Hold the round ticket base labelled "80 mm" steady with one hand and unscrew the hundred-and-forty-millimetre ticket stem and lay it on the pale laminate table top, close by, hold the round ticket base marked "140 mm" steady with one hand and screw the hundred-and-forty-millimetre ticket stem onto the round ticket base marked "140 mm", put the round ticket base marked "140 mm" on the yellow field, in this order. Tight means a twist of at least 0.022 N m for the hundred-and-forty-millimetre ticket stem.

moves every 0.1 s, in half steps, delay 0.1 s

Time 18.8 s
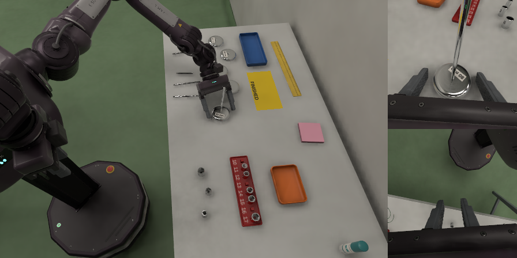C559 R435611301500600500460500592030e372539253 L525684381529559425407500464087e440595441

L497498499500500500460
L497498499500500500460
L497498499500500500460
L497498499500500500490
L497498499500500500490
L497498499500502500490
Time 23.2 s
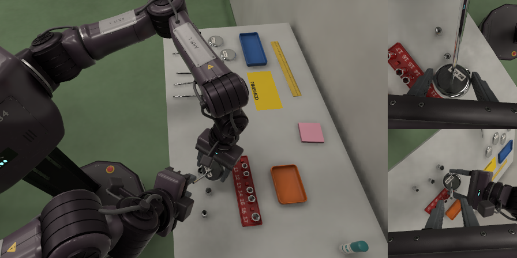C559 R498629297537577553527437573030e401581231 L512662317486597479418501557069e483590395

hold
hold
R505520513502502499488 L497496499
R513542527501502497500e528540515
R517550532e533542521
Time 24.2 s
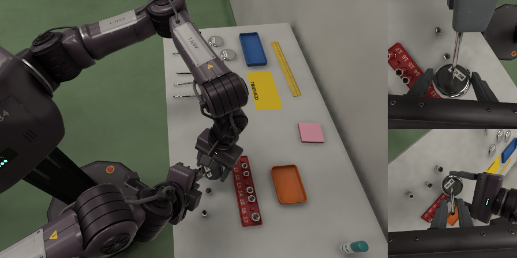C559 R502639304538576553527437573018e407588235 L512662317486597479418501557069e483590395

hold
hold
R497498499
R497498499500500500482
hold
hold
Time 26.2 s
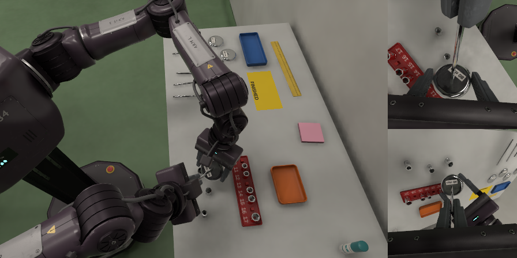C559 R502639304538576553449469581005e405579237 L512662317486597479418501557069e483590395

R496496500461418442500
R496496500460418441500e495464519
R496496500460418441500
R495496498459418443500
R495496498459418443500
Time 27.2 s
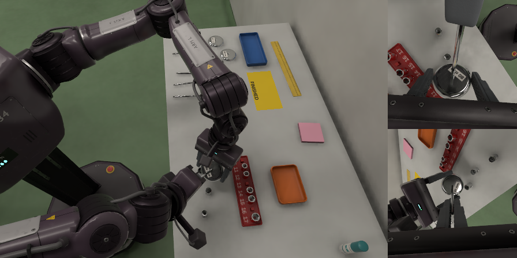C559 R502639304537576553457564437005e402562248 L512662317486597479418501558069e483590395

R497498499460420441500e502500506
R497496497460418441500e503504503
R497496497460416441500e504504500
R496496500461418442500e504506500
R496496500461418442500e504506500
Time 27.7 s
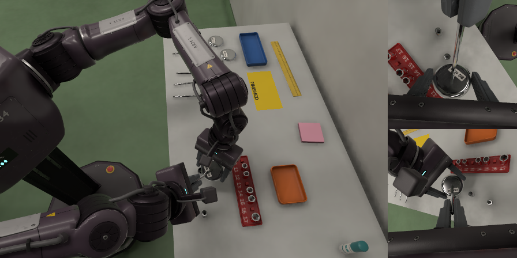C559 R502639303537577552549532419005e402562248 L512662317486597479418501558069e483590395

R496496500461416442500e504506498
R496496500460416441500e504506498
R495498498463418442500e504506498
R495496498461416442500e504506500
R497496499461416442500e506506500
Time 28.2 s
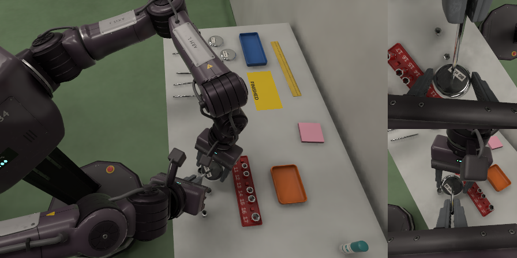C559 R502639304538577552593468480005e401562248 L512662317486597479418501558069e483591395

R496496500461416442500e506506500
R496496500461418442500
R496496500461416442500
R496496500465422445500
R496496500477452466500
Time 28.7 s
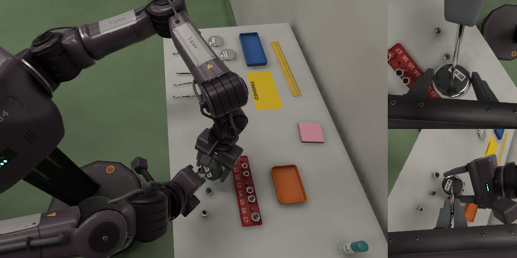C559 R502639304537576552546436561005e402559252 L512662317486597479418501557069e483590395

R495496498493484488500
hold
hold
R497496499500500500511
hold
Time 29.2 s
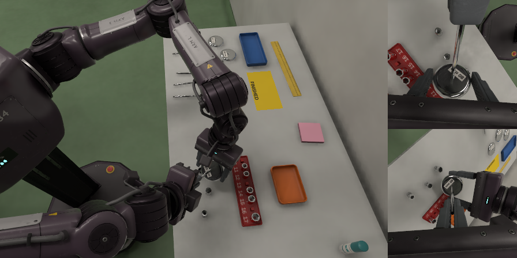C559 R502639303538576553530436571005e402558253 L512662317486597479418501558069e483590395

hold
hold
R495500498504506505500
R496500500516536524500
R496500500531566543500
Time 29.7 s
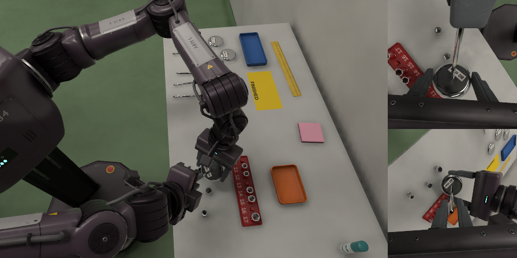C559 R502639303537576553536436567016e401559252 L512662317486597480418500557069e483590395

R496498500537578554500
R497498499538578556500
R497498499538580556500
R496498500538580556500
R496498500538580556500
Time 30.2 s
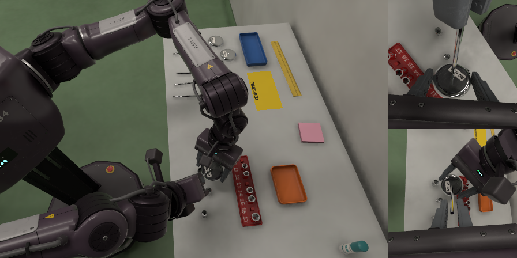C559 R502639303537577552591459495016e402566244 L512662317486597479418501557069e483590395

R496498500538580556500
R497498499537580554500
R498498501538580556500
R497498499538580556500
R496500500538580556500
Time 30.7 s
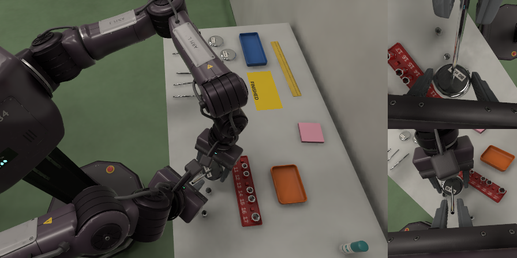C559 R502639303537577553564520426016e404575238 L512662317486597479418501557069e483590395

R496500502538580556500
R496498500538580556500
R496498500538580556500
R496498500538580556500
R497498499538580556500
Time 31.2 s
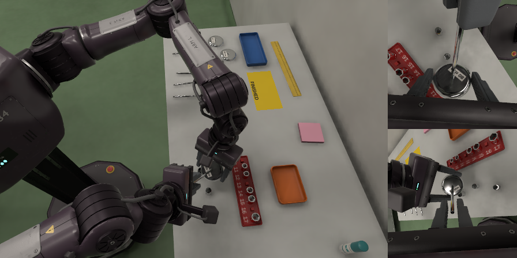C559 R502639304537576553477563426016e406585235 L512662317486597479418501557069e483590395

R497498499538580556500
R496500502538580556500
R496500502538580556500
R496498502538580556500
R496498500538580556500e510524509
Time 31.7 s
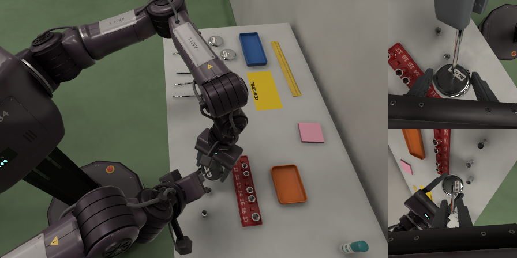C559 R502639304538576553412547495016e408595235 L512662317486597479418501557069e483590395

R496498500538578556500
R496498500538578556500
R496500502538580556500
R497500499538580556500
R497500499538580556500e506512510 Le501498493
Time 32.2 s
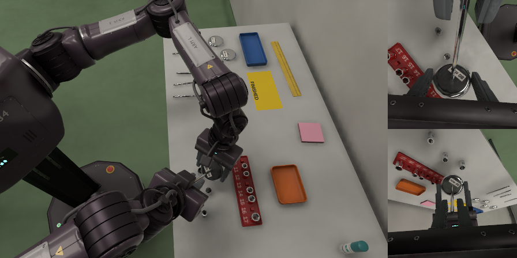C559 R502639304538576553429487569016e410603237 L512662317486597479418501557069e483590395

R496498500538580556500
R494496502538580556500e505502507
R496498500537574552500e504498505 Le501496493
R497498499522546532500
R496500500507516512500
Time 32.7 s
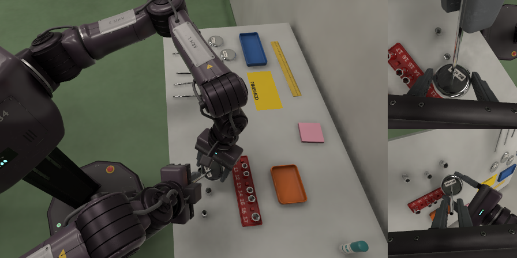C559 R502639304538576552506442581016e411604237 L512662317486597479418501557069e483590395

hold
hold
R497498499501500497484
hold
hold
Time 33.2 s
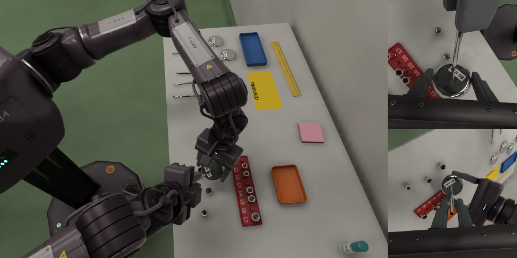C559 R503639304538576553509440580016e411605237 L512662317486597479418501557069e483590395

R496498500
hold
hold
R496498500497494497500
R496498500484464476500
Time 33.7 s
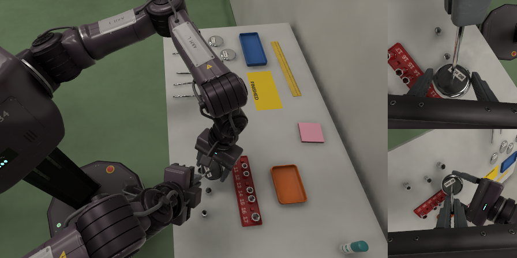C559 R503639304538576552507441581005e411604237 L512662317486597480418501557069e483590395

R496496500468434455500
R496496500463422446500
R495496498462420444500
R495498498462420444500e494466496
R495498498462420444500
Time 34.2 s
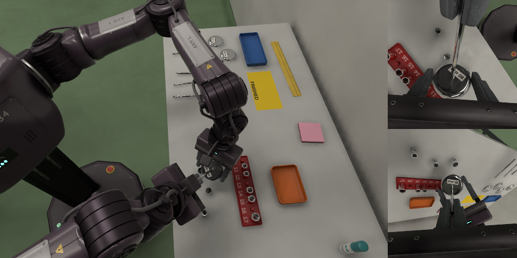C559 R502639304537576553431485570005e409597236 L512662317486597479418501557069e483590395

R495496498462420444500
R496496500461420442500
R496496500461420442500
R495496498462422444500
R495496498462422444500e495460509
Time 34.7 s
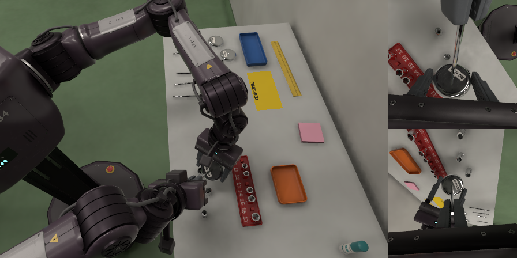C559 R502639304537576553411545498005e407589235 L512662317486597479418501557069e483589395

R495496498461420442500
R495496498461420442500
R497496497461420442500
R497496499461420442500
R497496499461422442500
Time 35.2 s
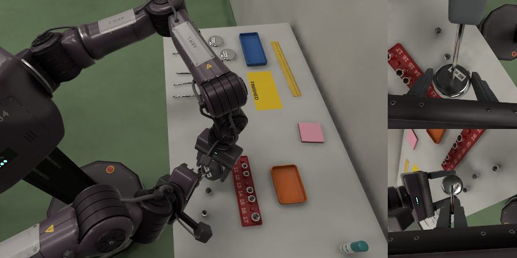C559 R502639304537576553475563427005e404579237 L512662317486597479418501557069e483590395

R497496499461422442500 L496498502
R496496500462422444500
R495496498462420444500e496466521
R497496497461420442500
R497496499462420444500
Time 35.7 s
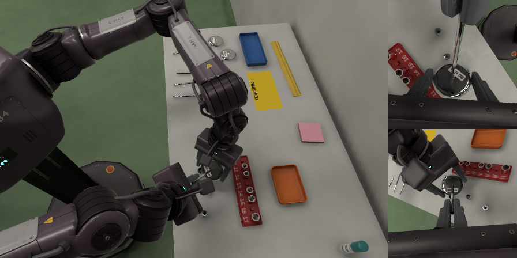C559 R502639304537577552562522424005e402569241 L512662317486597479418501557069e483590395

R497496499462420444500
R496496500462420444500
R495496498462420444500
R495496498462420444500
R495496498462422444500e503494512
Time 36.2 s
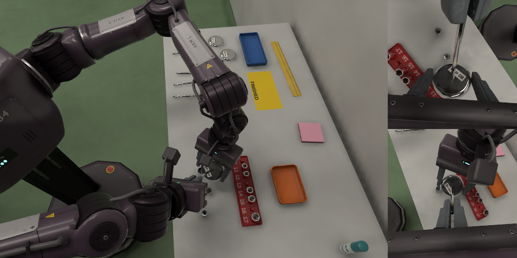C559 R502639304537577553592460493005e402562248 L512662317486597479418501558069e483590395

R495496498462422444500e502500506
R497498497461420442500e503500507
R497498497461420442500
R497496497465426447500
R496496500478454468500
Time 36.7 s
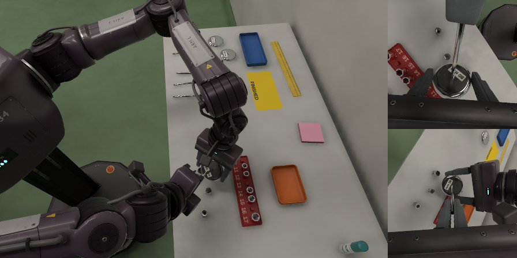C559 R502639303538576553538435566005e401560251 L512662317486597479418501558069e483590395

R496496500
R495496498499498498500
hold
R495496498500500500511
hold
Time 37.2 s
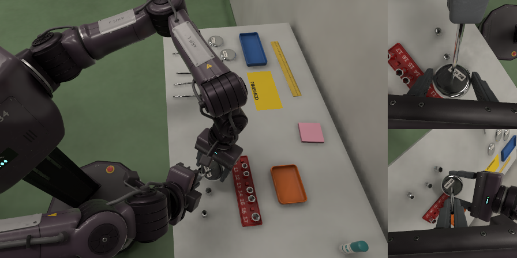C559 R502639303537576553530436571005e401559252 L512662317486597479418501558069e483590395

R496496500
hold
hold
hold
R496498500503506503500
R497500499516534524500
